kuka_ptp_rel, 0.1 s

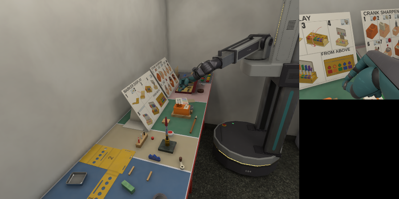R joints -51 81 109 -47 -54 122, 589 492 953, 38 49 -78, 78 -63 -1, 0, tips 16 44 122, 17 57 121, 6 33 74, -8 30 70, -17 31 63. Torso joints 691. Base. Camera 412 1566 1413, 33 -84 -43, -94 -32 -9

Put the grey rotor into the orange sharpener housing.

PTP_REL {A1 0.01, A2 -0.16, A3 -2.4, A4 -0.04, A5 0.28, A6 -0.08}
SET_ring({ring_x -0.4, ring_y 0.2, ring_z 1.0})
SET_base({forward 0.0, left -0.4, turn_left 0.01})
